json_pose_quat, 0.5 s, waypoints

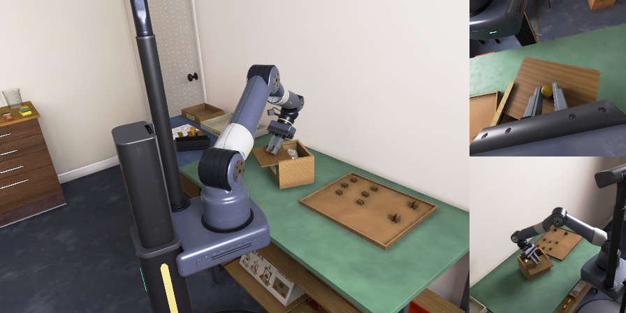R 403 334 137, -62 -19 -76, -31 95 1, 22. Base. Camera -238 -882 782, 33 84 -43, 91 -40 -9
{"arm": {"position": [0.403, 0.334, 0.137], "rotation": [0.343, 0.148, -0.926, 0.049], "gripper": 0.022}, "base": [0.000, 0.000, 0.000]}

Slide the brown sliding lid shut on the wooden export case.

{"arm": {"position": [0.461, 0.320, 0.137], "rotation": [0.343, 0.148, -0.926, 0.051], "gripper": 0.000}}
